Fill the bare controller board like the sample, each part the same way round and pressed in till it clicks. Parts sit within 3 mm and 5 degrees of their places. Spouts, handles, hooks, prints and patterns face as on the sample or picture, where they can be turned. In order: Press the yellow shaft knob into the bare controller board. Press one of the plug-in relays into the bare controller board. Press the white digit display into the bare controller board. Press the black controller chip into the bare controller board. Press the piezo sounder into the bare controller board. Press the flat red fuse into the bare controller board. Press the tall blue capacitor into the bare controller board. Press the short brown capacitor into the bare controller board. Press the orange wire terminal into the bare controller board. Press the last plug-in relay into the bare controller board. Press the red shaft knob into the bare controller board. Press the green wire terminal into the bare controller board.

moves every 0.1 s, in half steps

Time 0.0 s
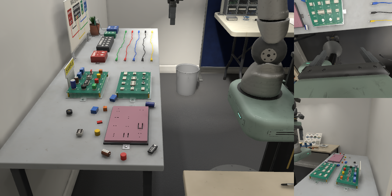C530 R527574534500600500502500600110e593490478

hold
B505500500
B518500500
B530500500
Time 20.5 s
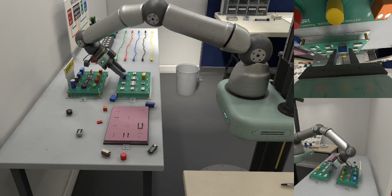C530 R473629517571571498503500600036e508554485

R494458481500500504500
R488458462499500509500
R478470431501500517500
R468488407500500522500
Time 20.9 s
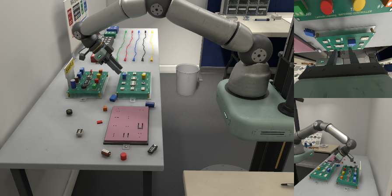C530 R469622506563577498502500600036e511545479

R463498392500498526500
R462504388501498528500
R463508385500500526500
R463512385500500526500
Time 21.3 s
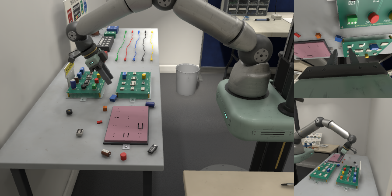C530 R461623481547588499501500600036e514536467

R461514386501500528500
R463516385499500529500
R464520387498500527500
R462520388500498526500
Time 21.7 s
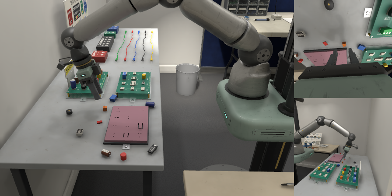C530 R453627456528596499501501600036e518532455

R462524388501498528500
R463528390501500528500
R463530392500500526500e509512440
R467532399499498524500e508518440
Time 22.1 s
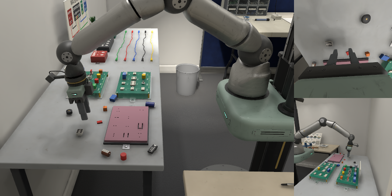C530 R445633432509600500500500600036e520533443

R473528420500498520500e506518456
R481524445499500513500
R491512473
R498504490501500502500
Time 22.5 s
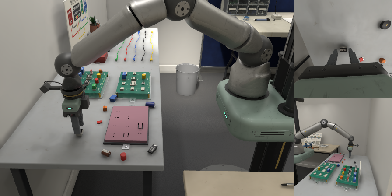C530 R442637422501600500500500600036e520537436

R500500500501500502500
hold
hold
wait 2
R501508502500502500500
